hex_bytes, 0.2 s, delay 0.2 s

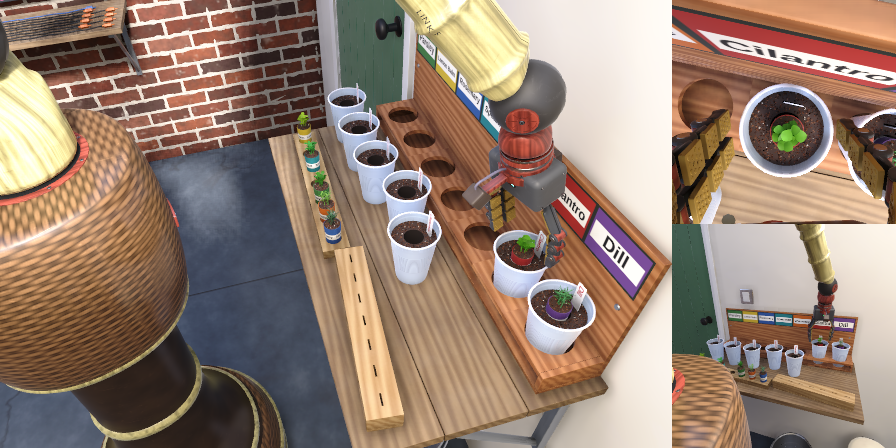R 261 568 530, 23 96 12, 48 0 -88, 92. Base. Camera 722, -4 70 71, 100 6 0

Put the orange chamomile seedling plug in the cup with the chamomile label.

7096427957F77A285C4D7800800800
